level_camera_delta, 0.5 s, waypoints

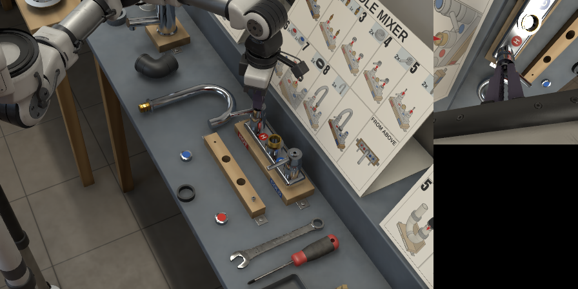R 94 980 932, -1 100 0, -29 -1 -96, 8. Base. Camera 1108, 0 77 64, 100 0 0

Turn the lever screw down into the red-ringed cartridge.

R501501501501486500515 B499500500
